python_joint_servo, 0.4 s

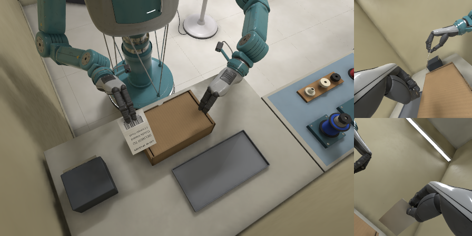R joints 32 24 -27 109 -26 -29 53, 651 -159 185, 87 16 -47, 46 8 88, 0, tips 15 43 123, 21 52 125, 3 52 125. L joints 80 30 -66 71 101 -39 -29, 668 59 150, 17 -43 -89, -56 70 -45, 0, tips 15 -41 124, 21 -51 125, 4 -49 125. Torso joints 241. Base. Camera 955 -173 742, -41 21 -88, 34 94 7
right.servo_j([0.566, 0.423, -0.471, 1.902, -0.451, -0.502, 0.918])
right.gripper.move(0.000)
right.move_thumb(0.015, 0.043, 0.123)
right.move_index(0.021, 0.052, 0.125)
right.move_middle(0.003, 0.052, 0.125)
left.servo_j([1.397, 0.516, -1.149, 1.232, 1.767, -0.675, -0.504])
left.gripper.move(0.000)
left.move_thumb(0.015, -0.041, 0.124)
left.move_index(0.021, -0.051, 0.125)
left.move_middle(0.004, -0.049, 0.125)
torso.move(0.241)
base.move(0.000, 0.000, 0.000)

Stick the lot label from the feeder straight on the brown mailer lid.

right.servo_j([0.602, 0.200, -0.602, 1.860, -0.641, -0.614, 0.908])
right.move_thumb(0.019, 0.068, 0.110)
right.move_index(0.019, 0.031, 0.113)
right.move_middle(0.004, 0.042, 0.119)
left.servo_j([1.396, 0.516, -1.149, 1.232, 1.768, -0.674, -0.505])
left.move_thumb(0.015, -0.044, 0.123)
left.move_index(0.021, -0.048, 0.124)
left.move_middle(0.004, -0.048, 0.124)
